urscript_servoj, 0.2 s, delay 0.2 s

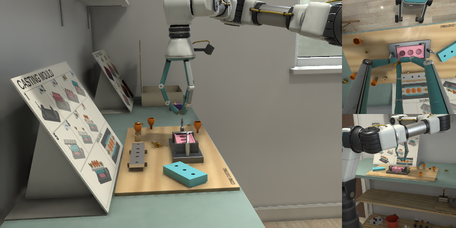R joints 109 46 -95 122 100 -89 14, 515 -141 121, -1 0 -100, 47 88 0, 9, tips 0 -11 199, 9 5 199, -11 6 199. Torso joints 282. Base. Camera 473 851 334, 7 -97 -22, -100 -7 -2
servoj([1.8999, 0.8054, -1.6583, 2.1378, 1.7534, -1.5598, 0.2472])
rq_move(241)
set_thumb([0.000, -0.011, 0.199])
set_index([0.009, 0.005, 0.199])
set_middle([-0.011, 0.006, 0.199])
set_torso([0.282])
set_base([0.000, 0.000, 0.0000])

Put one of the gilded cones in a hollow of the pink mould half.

servoj([1.8224, 0.7904, -1.6891, 2.1725, 1.6590, -1.5070, 0.1966])
rq_move(255)
set_thumb([0.000, -0.006, 0.198])
set_index([0.002, 0.002, 0.196])
set_middle([-0.002, 0.001, 0.196])
